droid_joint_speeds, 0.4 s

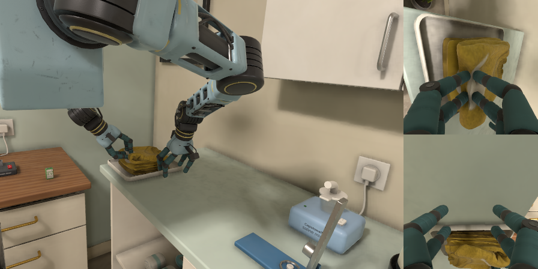R joints 78 1 -114 74 -90 44 74, 422 121 947, -1 34 -94, -100 0 1, 64, tips 19 -40 131, 19 40 131, -19 40 131, -19 -40 131. L joints 17 89 -81 132 -25 -46 -72, 342 322 954, 69 0 -72, 72 1 69, 1, tips 19 10 130, 19 -8 130, -19 -10 130, -19 9 130. Torso joints 874. Base. Camera -47 -575 1288, 62 74 -25, 78 -63 8

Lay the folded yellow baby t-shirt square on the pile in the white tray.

[0.00, 0.00, 0.00, 0.00, 0.00, 0.00, 0.00, 0.42, 0.000, 0.000, 0.000, 0.000, 0.000, 0.000, 0.000, 0.000, 0.000, 0.000, 0.000, 0.000, 0.07, 0.00, 0.06, 0.01, 0.33, 0.05, -0.23, 1.00, 0.000, 0.000, 0.000, 0.000, 0.000, 0.000, 0.000, 0.000, 0.000, 0.000, 0.000, 0.000, 0.000, 0.000, 0.000, 0.000]
